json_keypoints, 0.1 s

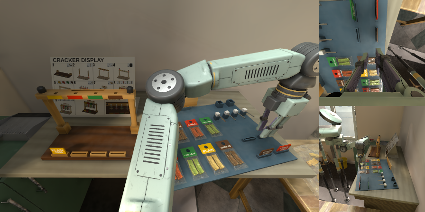R 430 -493 146, 0 0 -100, -99 17 0, 19. Base. Head -20 36. Camera 238 -30 495, 76 -28 -59, -34 -94 0
{"arm": {"points": [429.8, -493.4, 266.1, 448.9, -496.6, 146.1, 410.5, -490.0, 146.1]}, "base": [0.0, 0.0, 0.000], "head": [-0.349, 0.628]}

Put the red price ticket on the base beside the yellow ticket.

{"arm": {"points": [413.1, -545.5, 258.3, 432.9, -549.7, 138.4, 394.4, -543.4, 138.2]}, "base": [0.1, 0.1, 0.000], "head": [-0.352, 0.628]}
